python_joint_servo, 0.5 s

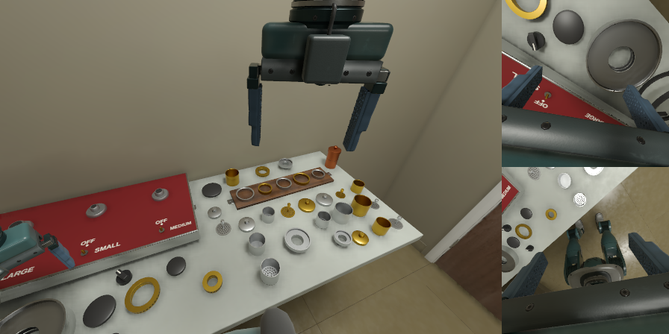R joints 132 21 -92 96 -50 98 -102, 351 -34 447, 0 0 -100, 0 -100 0, 110. L joints 79 112 -90 130 -94 80 -110, 239 450 162, 0 1 -100, -78 63 0, 110. Torso joints 481. Base. Camera 116 9 573, 79 8 -60, 11 -99 0
right.servo_j([2.295, 0.360, -1.610, 1.682, -0.871, 1.704, -1.783])
right.gripper.move(0.110)
left.servo_j([1.379, 1.959, -1.570, 2.277, -1.639, 1.391, -1.926])
left.gripper.move(0.110)
torso.move(0.481)
base.move(0.000, 0.000, 0.000)

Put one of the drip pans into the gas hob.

right.servo_j([2.298, 0.359, -1.608, 1.675, -0.868, 1.709, -1.785])
left.servo_j([1.379, 1.952, -1.575, 2.283, -1.640, 1.387, -1.915])
torso.move(0.478)
